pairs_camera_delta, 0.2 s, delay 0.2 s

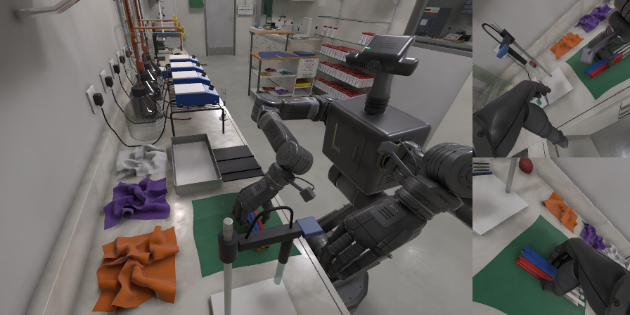R 47 186 641, -2 82 58, -95 16 -27, 33, tips 15 15 124, 21 63 126, 4 63 125, -12 62 122, -27 92 108. L 222 181 435, -2 82 58, 96 -14 23, 96, tips 15 12 123, 21 -106 124, 4 -106 125, -13 -107 122, -28 -104 102. Base. Camera 547, 2 -82 -57

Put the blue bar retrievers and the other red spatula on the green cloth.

R: position x=+0 y=+2 z=-1 grip=-15 thumb thumb_x=+0 thumb_y=+15 thumb_z=-2 index index_x=+0 index_y=-10 index_z=-3 middle middle_x=-1 middle_y=-3 middle_z=-1 ring ring_x=+0 ring_y=-2 ring_z=-1 little little_x=+0 little_y=+0 little_z=+0 | L: position x=+0 y=+0 z=+0 | base forward=+0 left=+0 turn_left=+0.0
